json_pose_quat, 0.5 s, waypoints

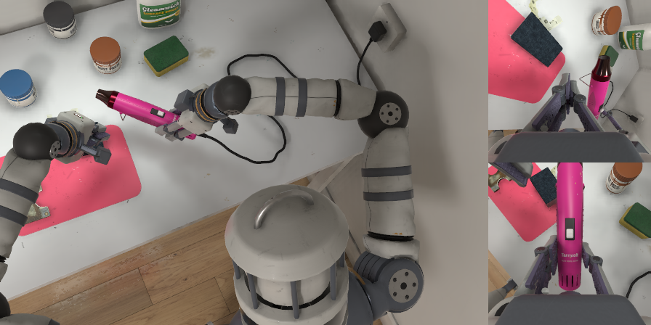R 520 -1 123, 32 36 -88, 75 -67 0, 38. L 550 147 141, 32 -44 -84, 52 -66 54, 0. Camera 101 176 1131, 26 -26 -93, -42 -90 14
{"right": {"position": [0.520, -0.001, 0.123], "rotation": [0.104, -0.884, -0.395, -0.227], "gripper": 0.038}, "left": {"position": [0.550, 0.147, 0.141], "rotation": [0.272, 0.906, 0.314, 0.084], "gripper": 0.000}}

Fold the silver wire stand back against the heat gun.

{"right": {"position": [0.520, 0.000, 0.137], "rotation": [0.102, -0.884, -0.395, -0.228], "gripper": 0.000}, "left": {"position": [0.566, 0.135, 0.130], "rotation": [0.298, 0.888, 0.338, 0.095]}}
